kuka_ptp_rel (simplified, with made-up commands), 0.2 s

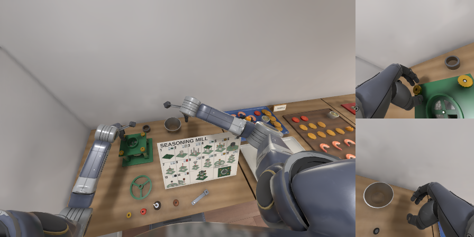R joints 35 57 -83 100 22 -93 76, 524 -139 223, 0 0 -100, 93 -37 0, 32, tips 15 23 124, 24 70 125, 6 70 126, -10 40 66, -21 39 59. L joints 59 26 -72 98 3 -75 38, 511 251 139, 0 0 -100, -94 -33 0, 31, tips 15 -24 125, 24 -69 126, 6 -69 125, -10 -41 66, -22 -40 59. Torso joints 767. Base. Camera 108 -13 761, 61 -10 -79, -17 -99 0

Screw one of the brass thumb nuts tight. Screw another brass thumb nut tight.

R: GRIP(31.5)
L: PTP_REL {A1 -13.12, A2 1.79, A3 6.39, A4 -4.34, A5 -9.17, A6 -12.62, A7 23.21}
